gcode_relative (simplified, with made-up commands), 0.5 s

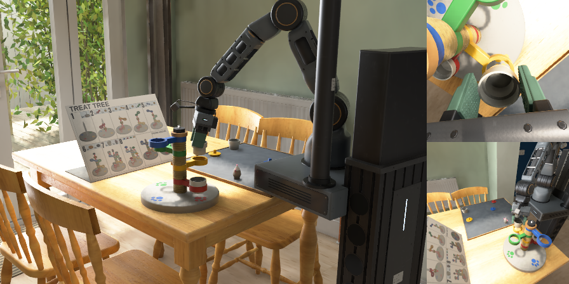R 401 258 182, 13 21 -97, 87 -49 1, 53. Base. Camera -903 1136 592, 78 -57 -25, -59 -81 0

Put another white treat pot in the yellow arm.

G91 G1 X-1.1 Y1.2 Z-9.1 A0.1 B0.6 C0.0 S42.0
